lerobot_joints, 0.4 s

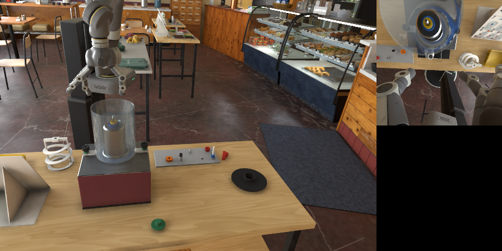R joints 23 16 -49 100 -11 81 57, 272 -451 386, 0 -2 -100, -91 -40 1, 105, tips 0 -71 176, 30 125 157, 0 58 178, -30 125 157. Torso joints 773. Base. Camera 800 -1384 787, -16 87 -47, 97 21 6
{"j1.pos": 22.9, "j2.pos": 16.1, "j3.pos": -49.2, "j4.pos": 100.3, "j5.pos": -10.8, "j6.pos": 81.3, "j7.pos": 57.5, "grip.pos": 69, "thumb_x.pos": 0.0, "thumb_y.pos": -70.6, "thumb_z.pos": 176.3, "index_x.pos": 30.3, "index_y.pos": 124.7, "index_z.pos": 156.8, "middle_x.pos": 0.0, "middle_y.pos": 58.1, "middle_z.pos": 177.9, "ring_x.pos": -30.3, "ring_y.pos": 124.6, "ring_z.pos": 157.1, "t1.pos": 773.1, "forward.pos": 0.0, "left.pos": 0.0, "turn_left.pos": 0.0}

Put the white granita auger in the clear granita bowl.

{"j1.pos": 19.9, "j2.pos": 13.0, "j3.pos": -57.7, "j4.pos": 114.9, "j5.pos": -7.0, "j6.pos": 69.2, "j7.pos": 85.7, "grip.pos": 49, "thumb_x.pos": 0.0, "thumb_y.pos": -56.0, "thumb_z.pos": 176.1, "index_x.pos": 30.3, "index_y.pos": 124.8, "index_z.pos": 156.7, "middle_x.pos": 0.0, "middle_y.pos": 39.0, "middle_z.pos": 177.9, "ring_x.pos": -30.3, "ring_y.pos": 124.4, "ring_z.pos": 157.5, "t1.pos": 773.1, "forward.pos": 0.0, "left.pos": 0.0, "turn_left.pos": 0.0}
